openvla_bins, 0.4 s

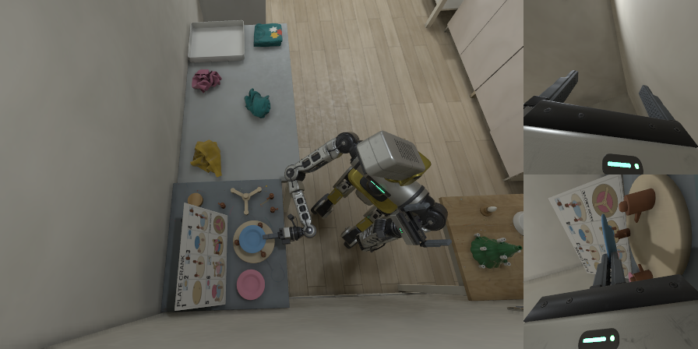R 18 297 1261, -98 16 12, 17 35 92, 4. L 508 146 781, 32 -25 -91, 49 87 -6, 110. Base. Camera 2233, -3 -37 -93

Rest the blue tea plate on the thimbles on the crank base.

128 130 130 128 128 128 1 128 128 128 128 128 128 255 128 128 128
